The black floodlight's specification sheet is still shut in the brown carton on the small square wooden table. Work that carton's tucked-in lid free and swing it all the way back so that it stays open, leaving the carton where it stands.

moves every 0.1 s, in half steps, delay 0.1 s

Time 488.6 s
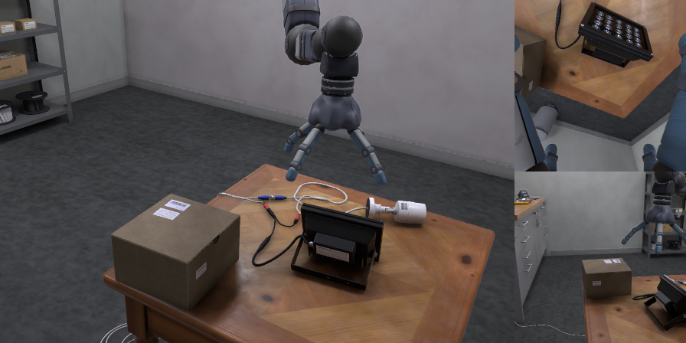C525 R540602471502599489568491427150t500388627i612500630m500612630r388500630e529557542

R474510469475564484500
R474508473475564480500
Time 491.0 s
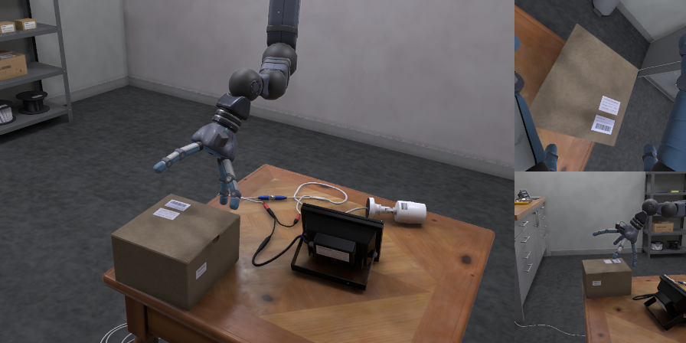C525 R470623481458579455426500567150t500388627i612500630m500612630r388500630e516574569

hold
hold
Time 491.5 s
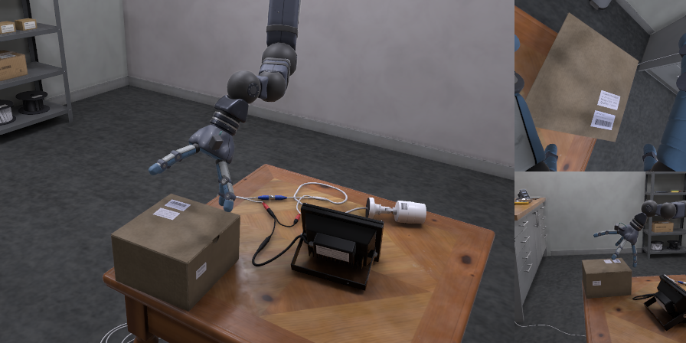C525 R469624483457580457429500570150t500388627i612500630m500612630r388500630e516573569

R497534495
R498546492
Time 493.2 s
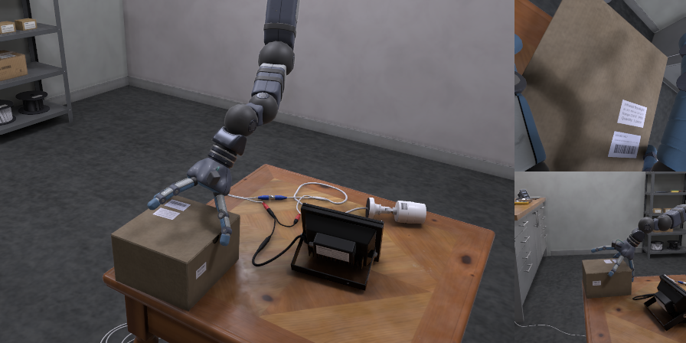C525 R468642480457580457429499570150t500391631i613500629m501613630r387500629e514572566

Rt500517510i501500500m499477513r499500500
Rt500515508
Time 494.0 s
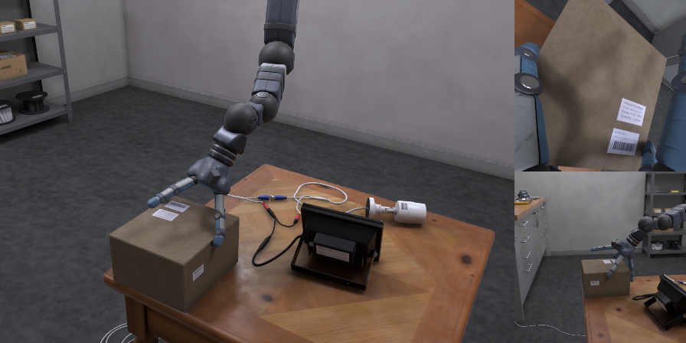C525 R468641479458580457428500570150t500403641i614500629m502609633r386500629e514572566

R516508496492500486500t500525510m494441521
R512504498490500483500t500525510m494435521
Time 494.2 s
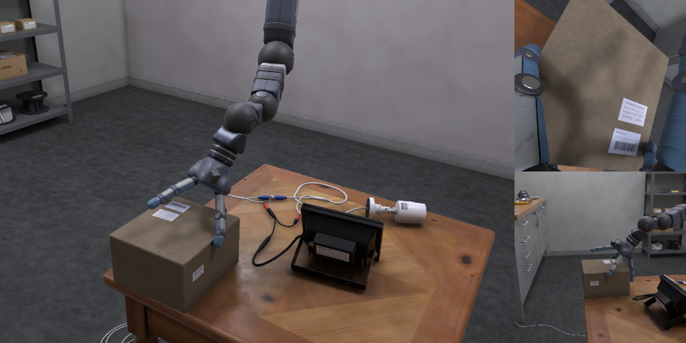C525 R469641478459580457429502570150t500405642i614500629m505610633r386500629e514572565

R509500500489500481500t500525510m493432521
R507496501486500476500m490431520
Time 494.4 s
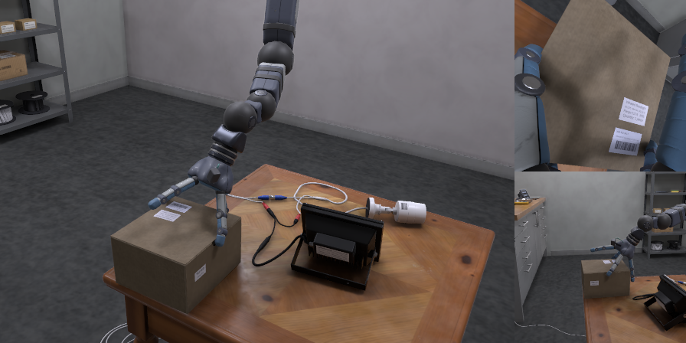C525 R470640478462581456429505570150t500405642i614500629m507610633r386500629e514572566

R505492502484500472500m489431520
R501488506483500469500t500526510m488431520
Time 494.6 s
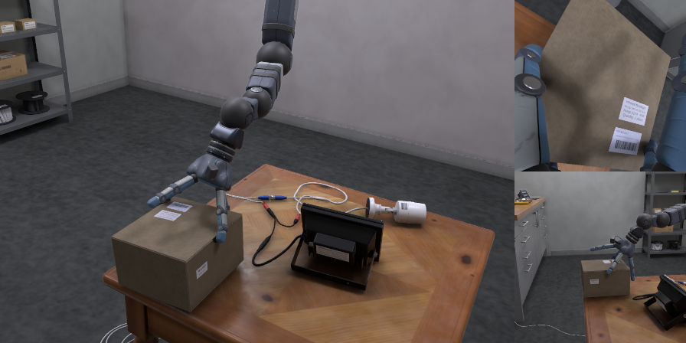C525 R470639477466582453429511570150t500405642i614500629m507609633r386500629e513573568

R500484504480500468500m487431519
R496484509479500466500m487432519
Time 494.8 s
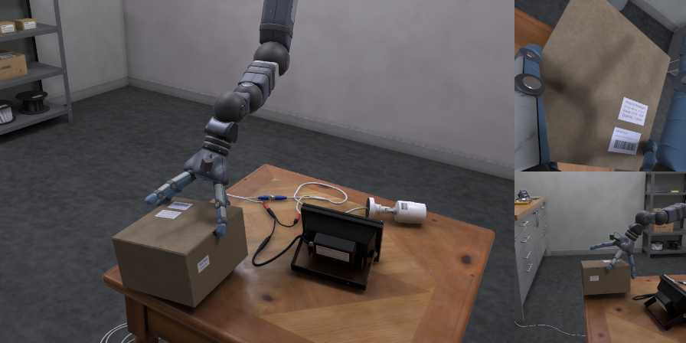C525 R470636477473582450431520569150t500404642i614500629m505608634r385500629e511573570

R495482507480500463500t500527510m486432518
R491480509480500463500
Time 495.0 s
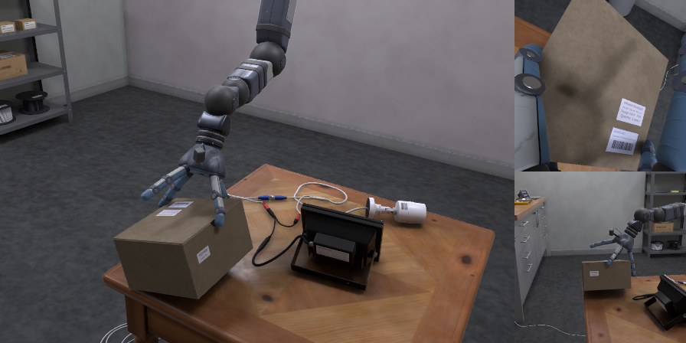C525 R470634478482581445433531568150t500404642i614500629m500607635r385500629e508574573

R489478509481500465500t500528510
R489480509483500469500m494435515
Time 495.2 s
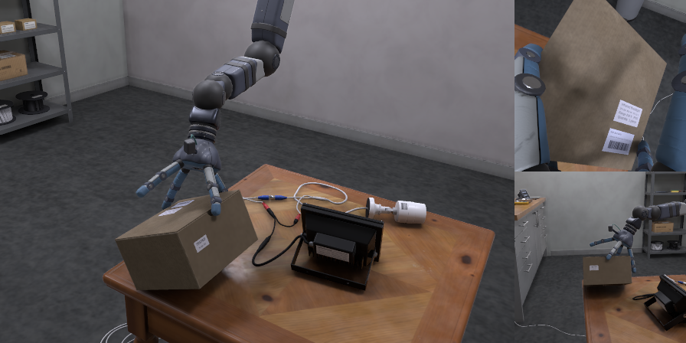C525 R469631478491580440438542566150t500405642i614500629m493605636r385500629e504574574

R493488508487498473500t500526509m496443510
R501502511493498479500m497467502
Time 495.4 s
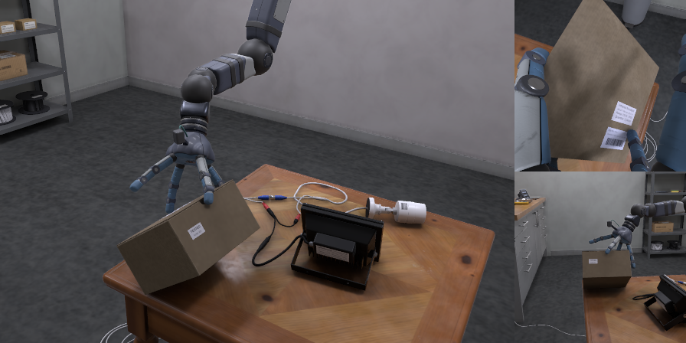C525 R467627478498576435443553563145t500413646i615500629m492574650r385500629e500573574

R502504508495500487500t500517505m498484501
R503506505498500492500t500513503m500495501
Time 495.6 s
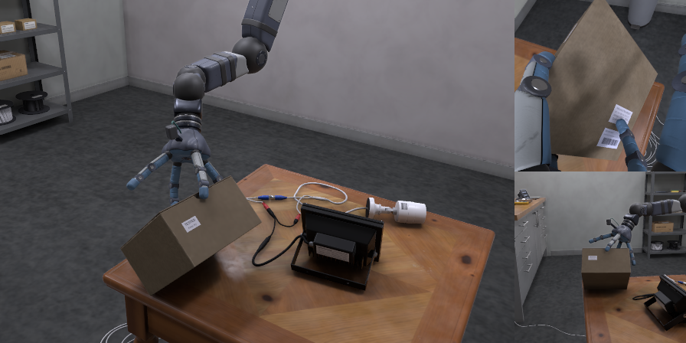C525 R467626479504574433446558561122t500417648i615500629m492555652r385500629e497572574

Rt500510502m500504500
Rt500508502m501510500
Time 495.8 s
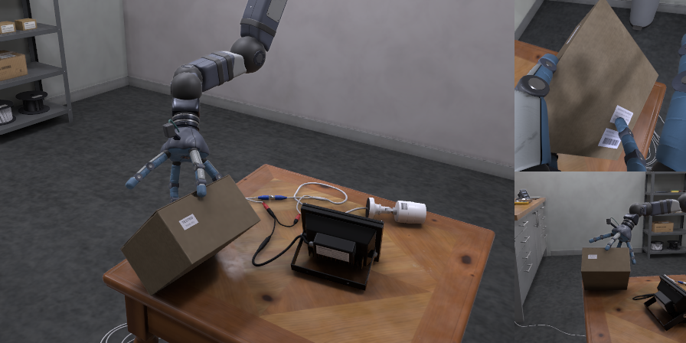C525 R467625479505573432448560560119t500419649i615500629m492554653r385500629e496571574

Rt500507502m502515498
Rt500505502m503519497
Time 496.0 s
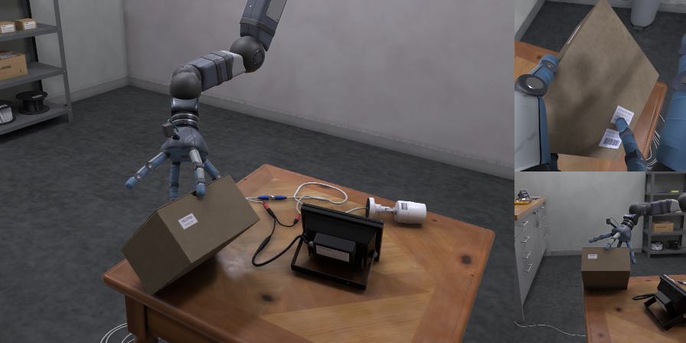C525 R467625479506573431448561560121t500420649i615500629m493557653r385500629e496571574

Rt500505501m506520495
Rt500504501m505517495
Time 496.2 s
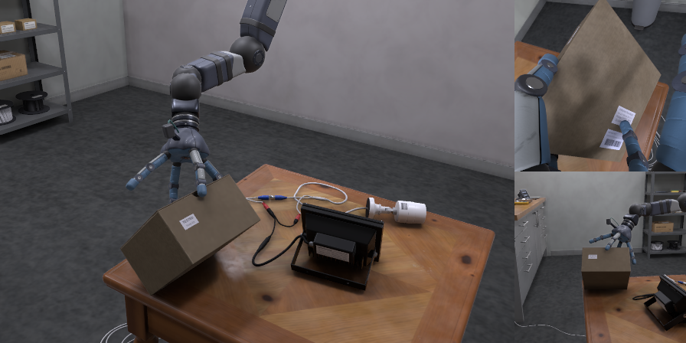C525 R467626479507572431449562560133t500419648i615500629m495568652r385500629e496571574

Rt500493498m504512496
Rt500490496m501511496
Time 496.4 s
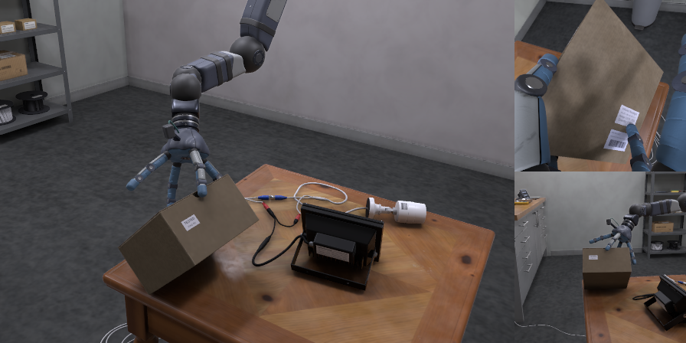C525 R467626479507572431449562560143t500419648i615500629m499579649r385500629e496571574

Rt500483492m500516493
Rt500479486m500523487
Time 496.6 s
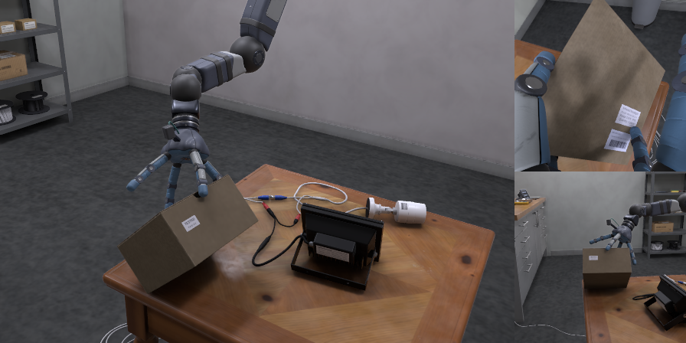C525 R467627480507573432449561560150t500413647i615500629m500585647r385500629e496571574

Rt500478483m500524484
Rt500484486m500518486
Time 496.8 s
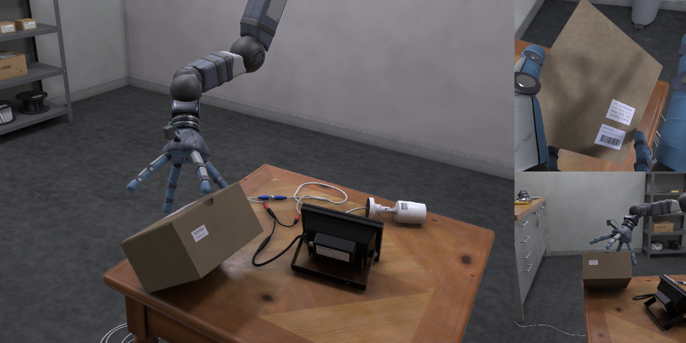C525 R467627480507573432448561560150t500405643i615500629m500593644r385500629e496571574

Rt500492492
Rt500498497m500504496
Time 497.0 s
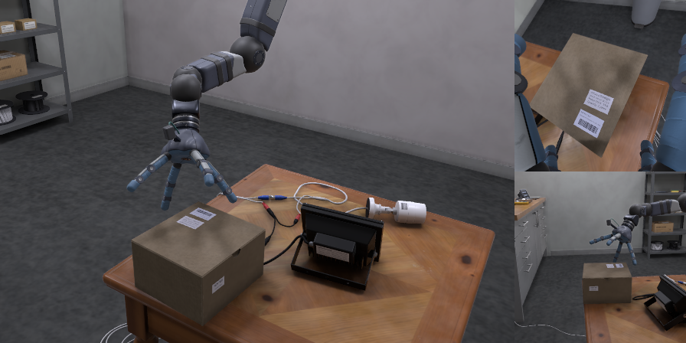C525 R467627480507573432448561560150t500389629i615500629m500610632r385500629e496571574

hold
hold
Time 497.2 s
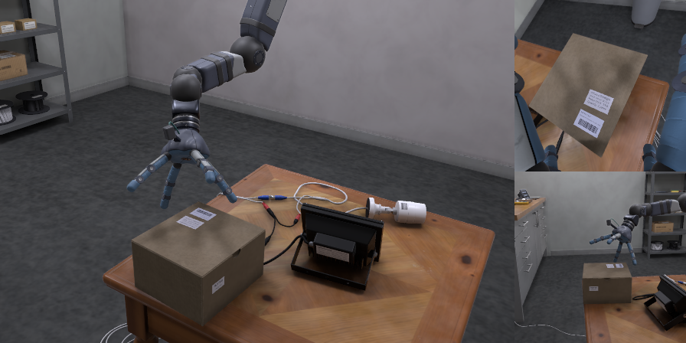C525 R467627480507573432448561560150t500387627i615500629m500612630r385500629e496571574

R505500497502500503500
R512498493504502507500
R524496485509504516500
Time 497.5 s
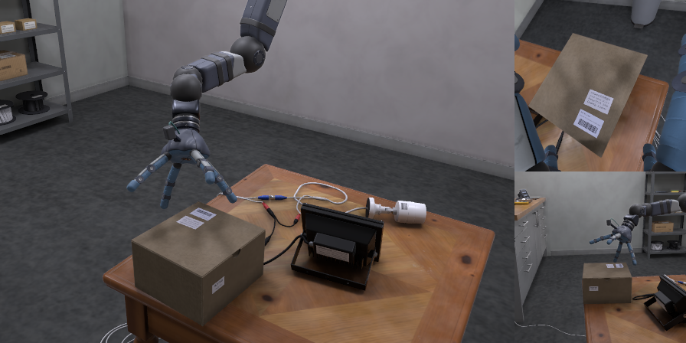C525 R467627480507573432448561560150t500387627i615500629m500612630r385500629e496572574

R534498479514506524500
R541502475516506530500
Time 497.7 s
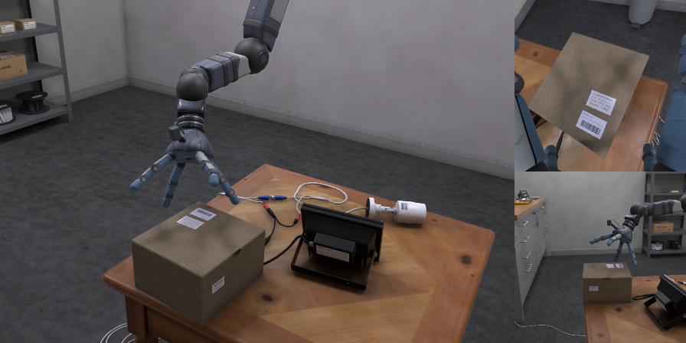C525 R469626478501576435446556563150t500388627i615500629m500612630r385500629e499572574

R539508476519506531500
R536518478519508531500
